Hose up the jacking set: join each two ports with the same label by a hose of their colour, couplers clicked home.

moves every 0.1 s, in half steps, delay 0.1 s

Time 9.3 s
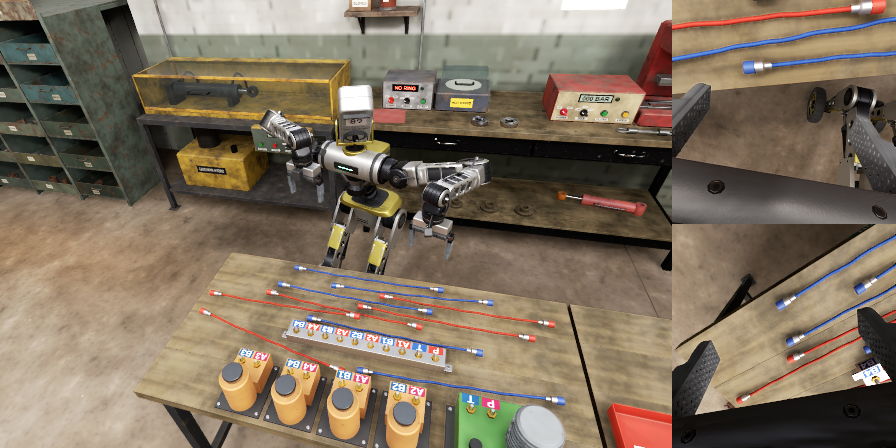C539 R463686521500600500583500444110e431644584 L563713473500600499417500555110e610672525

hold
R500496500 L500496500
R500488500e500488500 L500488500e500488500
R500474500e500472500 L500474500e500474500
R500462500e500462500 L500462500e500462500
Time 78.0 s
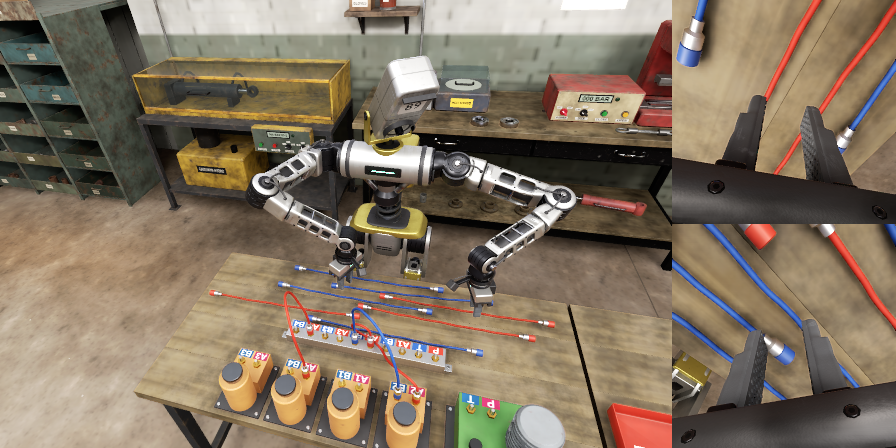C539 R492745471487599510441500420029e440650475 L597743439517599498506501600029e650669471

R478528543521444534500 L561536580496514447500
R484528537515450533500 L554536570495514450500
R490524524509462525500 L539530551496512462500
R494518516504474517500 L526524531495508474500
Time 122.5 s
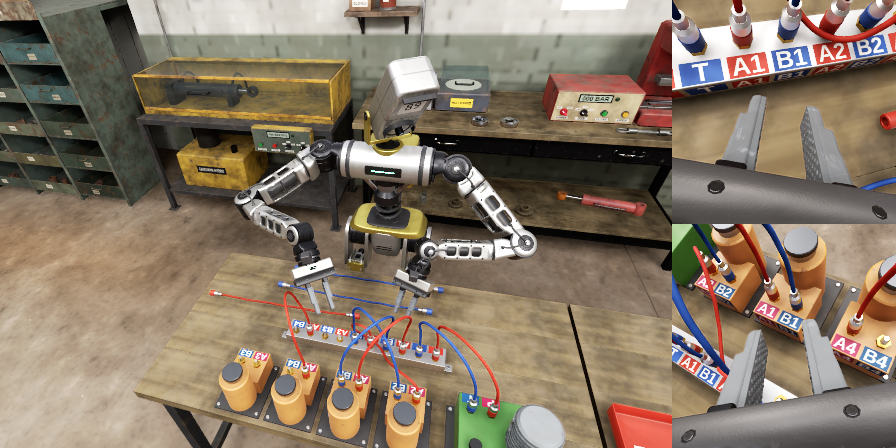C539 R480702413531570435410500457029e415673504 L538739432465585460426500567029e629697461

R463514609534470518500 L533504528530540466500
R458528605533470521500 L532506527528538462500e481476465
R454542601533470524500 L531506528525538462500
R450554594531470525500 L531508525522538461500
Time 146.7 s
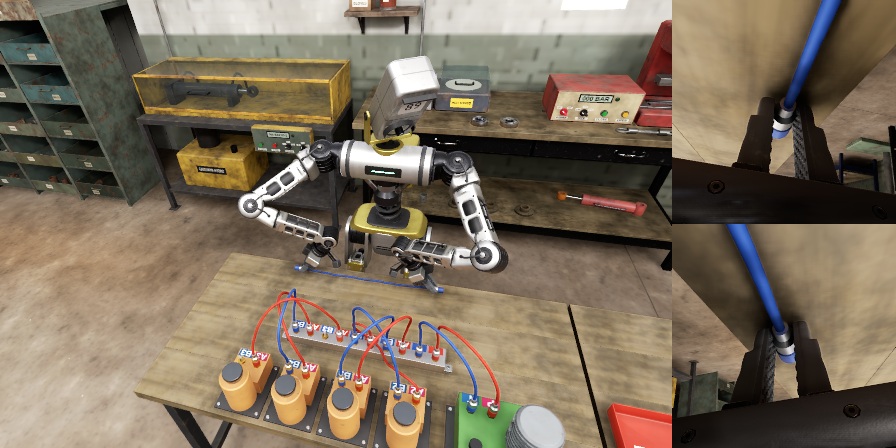C539 R452760506446583514474500403016e417684507 L573760474555582485526500597016e597692441

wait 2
R497478485499506496500 L484484494502492511500
R493454468497512492500 L464464490506484523500
R486434447494520484500 L444448482508476538500
R478424428493524478500 L430442475508470548500
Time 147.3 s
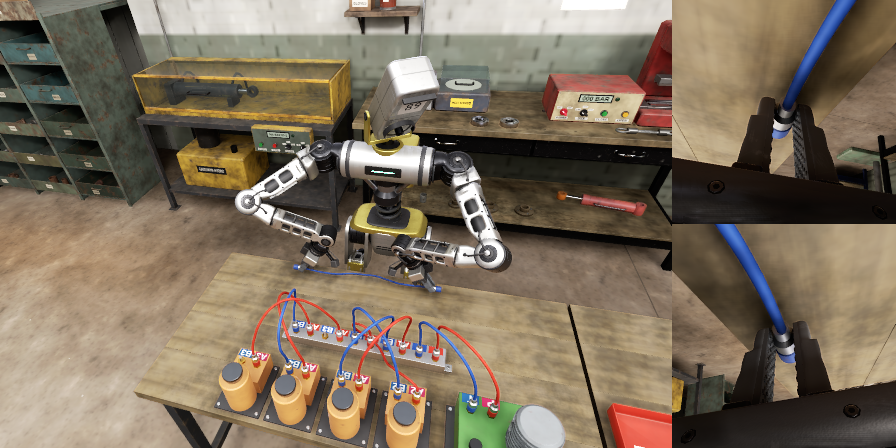C539 R451754502451586517468500405016e413676510 L568755472546589491518500598016e603686440

R471428414488526472500 L420446470505468554500
R467440407484524470500 L416456467501468559500
R463454402481524467500 L415466463497468560500
R461464399478524467500 L413474460494470559500
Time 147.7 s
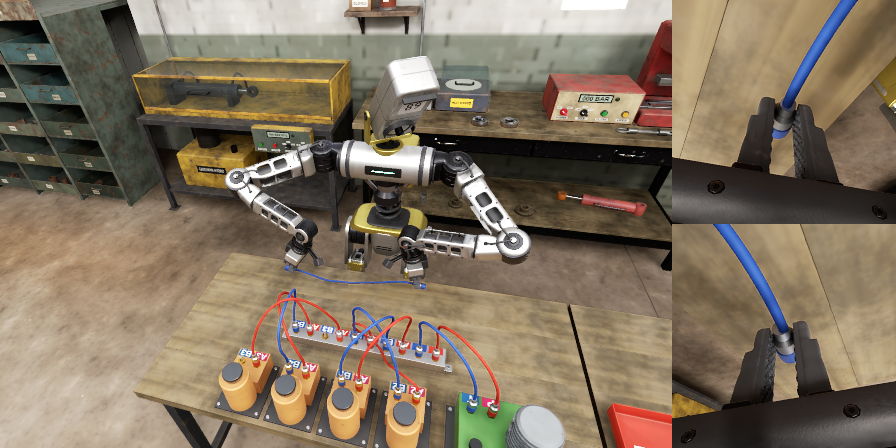C539 R445739482474595515451501413016e407665521 L550744465506600500494500600016e616680442

R457472396475522466500 L410482459492472560500
R456478395472522466500 L409488457490472560500
R454484396469522465500 L408492456486472558500
R454490396468520466500e499500498 L404492454482472553500e490542514
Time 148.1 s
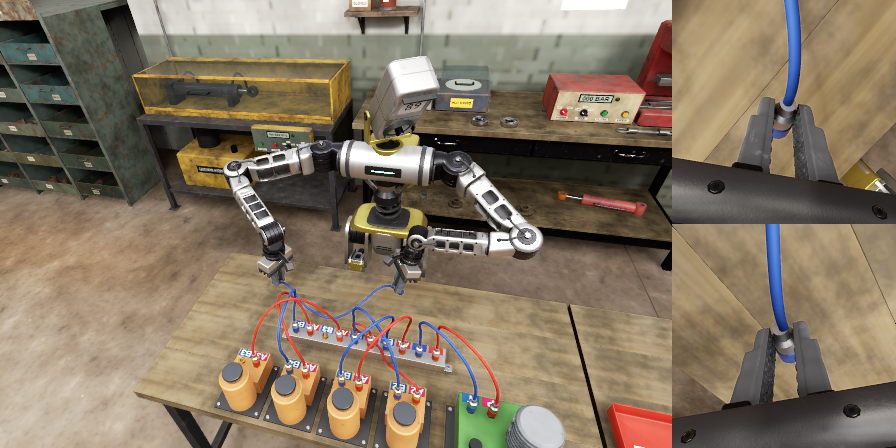C539 R436733460502600499436500423016e406663525 L531740456463593490473500596016e621684446

R454494396468520466500e502504489 L401492453481470547500e468554510
R455494393466520467500 L399494454480468542500e450566512
R458498394466522470500 L397496454481468537500e431572512
R460498394464522471500 L396498452483468528500e412570513
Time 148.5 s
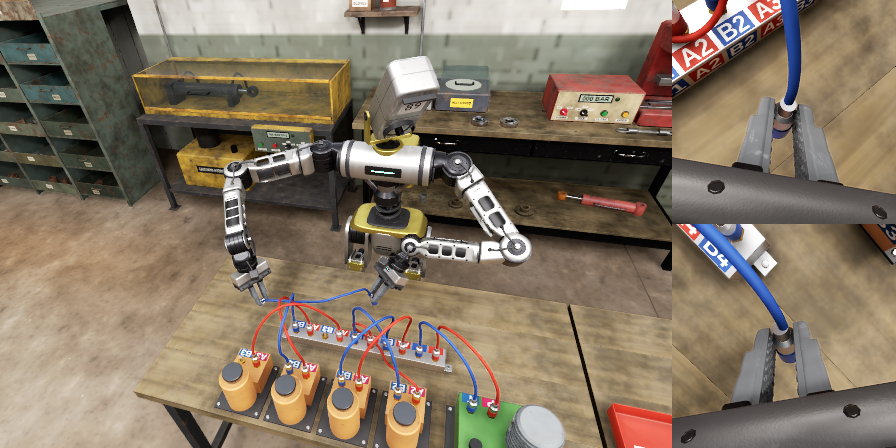C539 R426731436525593473425500434016e407665521 L509739445440573467452500588016e611697448

R465498394459522472500 L395500448486466522500e396562514
R469498393458522473500 L399500443487464516500e389550517
R478498395459522475500 L407500440489462512500e387534518
R488500402460522476500 L417498437489464509500e391520517
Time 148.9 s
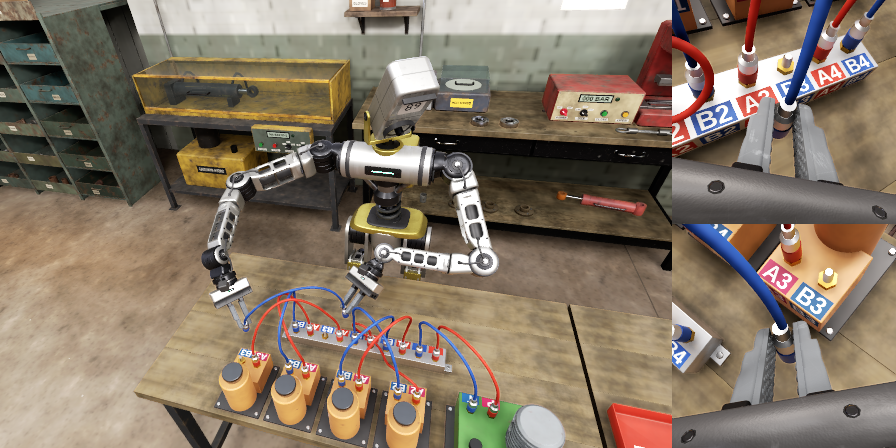C539 R418730413536573442415500447016e411674512 L487738433441559444431499572016e588707451

R499504426469518482500 L441498448493472504500
R508506454479512490500 L464498464497480499500
R509502477489506495500 L483500482
L495500496498496501500
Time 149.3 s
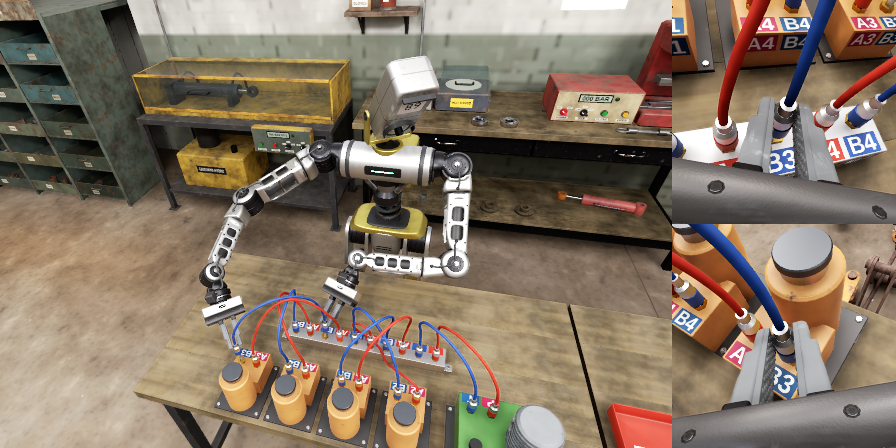C539 R417730399535556425409500457016e416681508 L476737422451555432419500558016e575708453

hold
L499500503500500500500
R503502501500500500500
hold
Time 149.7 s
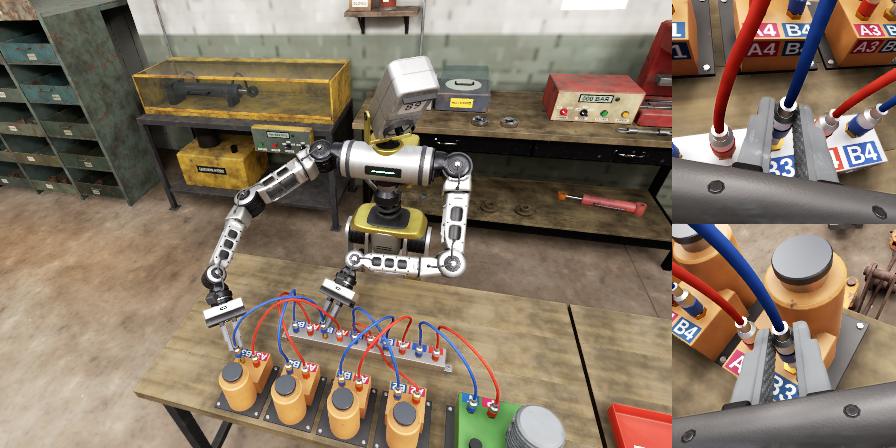C539 R417730398535555424409500458016e416681508 L476738422452555431418500557016e575709453

L500500500
L500502500
R501508502497500499500 L500508500505500497500
R499518503496500498500 L500516500510500493500
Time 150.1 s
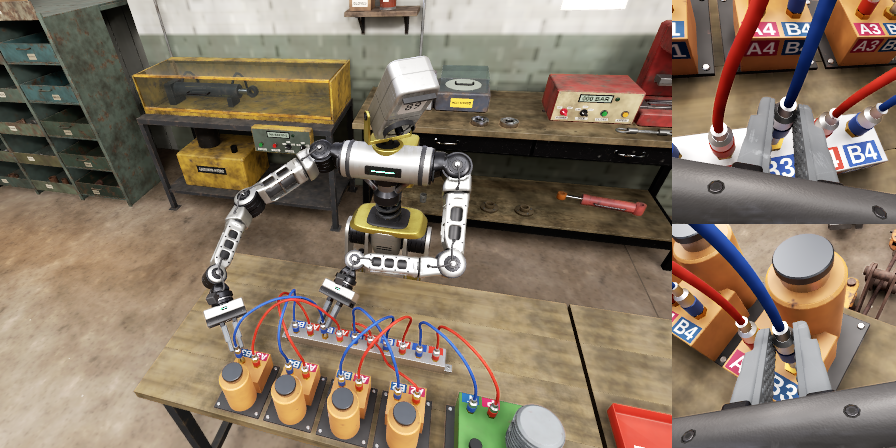C539 R418731398535554424409500458016e416682508 L476738422452556432418500557016e574709453

R501518502 L500516500508500494500
R503514501 L500514500
R502512499 L500512500
R500514500 L500514500
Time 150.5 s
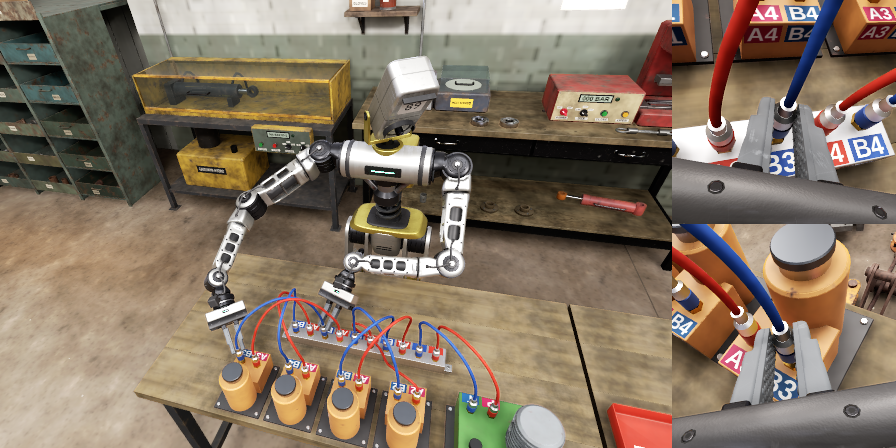C539 R418734399536553423409500458016e417684507 L476741422454560435418499557016e574709454

hold
L500504500
R500500500
hold
R500502500 L500502500
R501520502503500501500 L501520502502500499500
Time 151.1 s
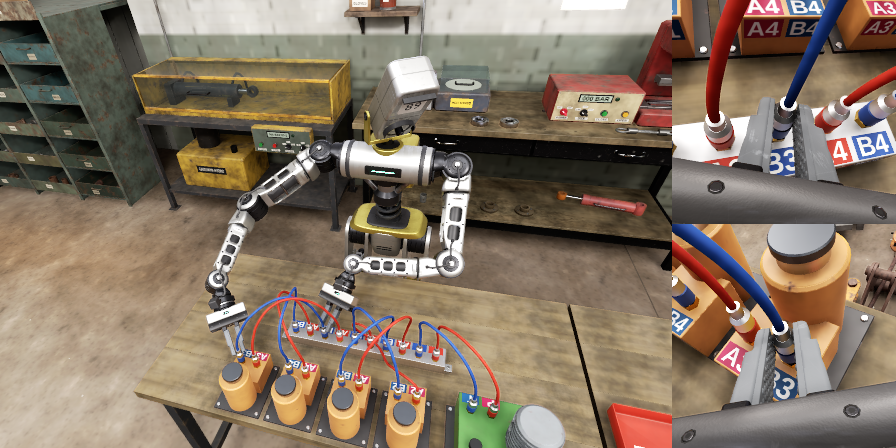C539 R418736399536553423409500458016e418685507 L476743422454560435418500557016e574709454

R499538503504500502500 L501538502503500498500
R499554506508500504500 L502552503507500496500e496506505
R499570506512498504500 L503568505511500491500
R499574506 L502572503514500488500
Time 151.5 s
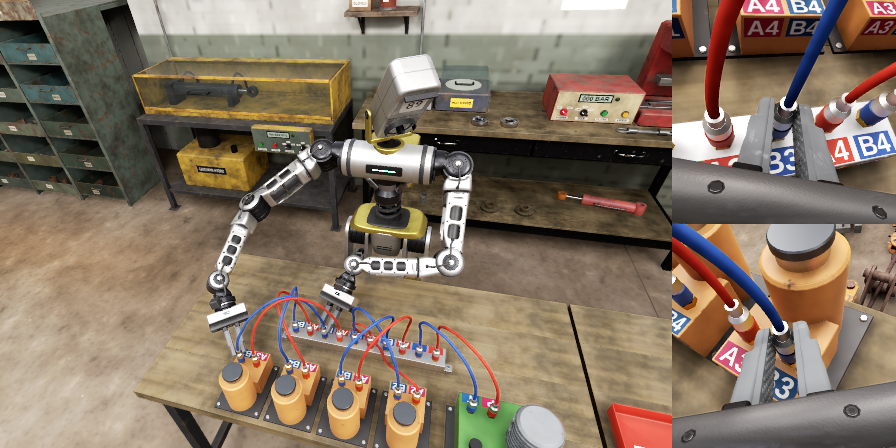C539 R418736399535552422409499459016e419687505 L476744422453557433418500557016e573710455

R499570506 L502568503
R499546503511498502500 L500542500512502492500
R500520500507498500500 L499518498508502494500
R500514500506498501500 L498510497507502496500
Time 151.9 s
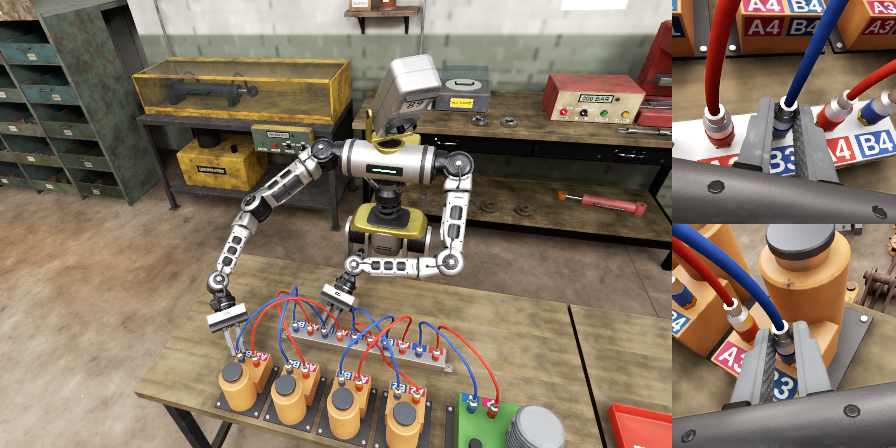C539 R418737399536552422409500458016e419687507 L476744423453557433418500557016e574710455

R500510500 L498506497
hold
L498506497503500498500
R500508500503500501500
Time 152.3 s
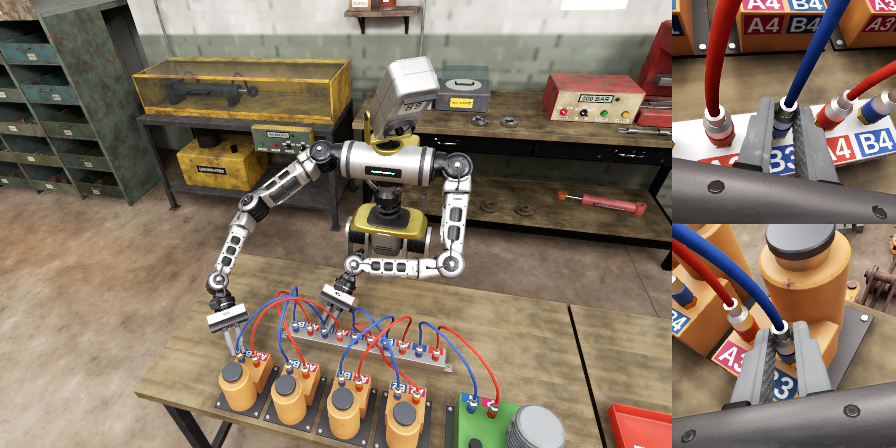C539 R418737399536552423409500458016e418687507 L476744423453559434418500558016e574710454

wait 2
R500506500503500501513 L499504498502500499513
R500502500 L500502500
R500500500
hold
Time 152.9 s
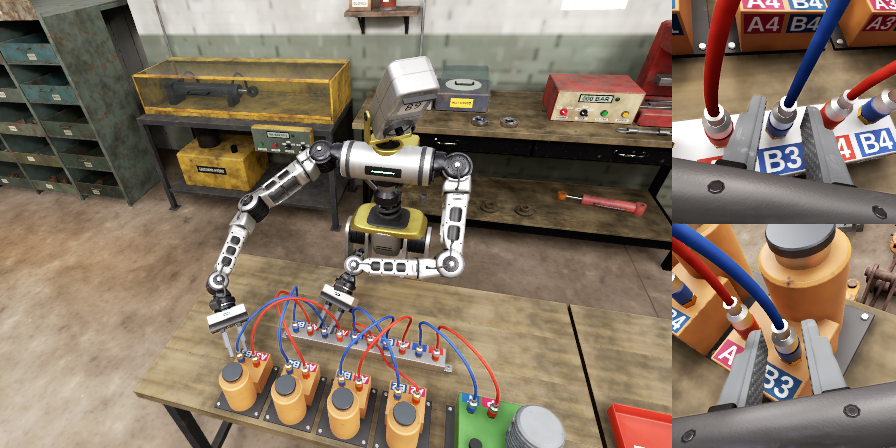C539 R418737399536553423409500458029e418686507 L476745422454559434418500558029e574710454

hold
hold
hold
hold
R491490518503500501500 L510490515502500499500
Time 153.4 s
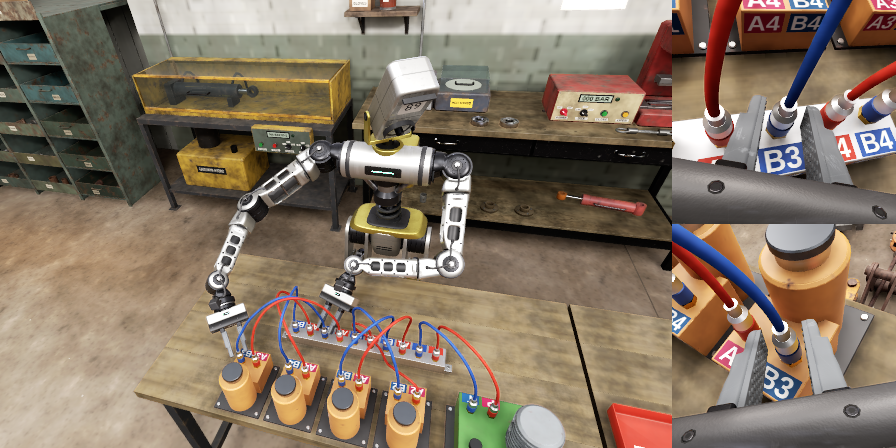C539 R418736399535553423409500458029e418686507 L476744423454560434418500558029e574710454

R480480542504500502500 L524478532507500496500e514496493
R469474572511500505500 L538466554519500485500e513488487
R460478592517500508500 L546456565530500477540e503484486
R454482601523500509500 L545456564540500471540e486482486
